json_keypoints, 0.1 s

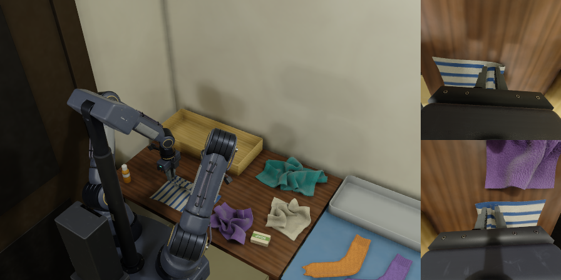R 428 -44 29, 1 0 -100, -100 0 -1, 17. L 428 188 28, 1 0 -100, 100 0 1, 17. Base. Camera -607 -828 1376, 62 47 -63, 57 -82 -5
{"right": {"points": [426.7, -43.9, 149.4, 446.3, -43.8, 29.6, 409.7, -43.8, 29.2]}, "left": {"points": [426.2, 187.7, 148.3, 446.0, 187.9, 28.6, 409.5, 188.1, 28.1]}, "base": [0.0, 0.0, 0.000]}

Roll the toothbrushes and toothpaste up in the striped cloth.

{"right": {"points": [417.2, -43.5, 147.7, 439.8, -43.5, 28.5, 403.3, -43.5, 27.1]}, "left": {"points": [419.4, 187.1, 147.6, 440.7, 187.3, 28.1, 404.1, 187.4, 27.2]}}
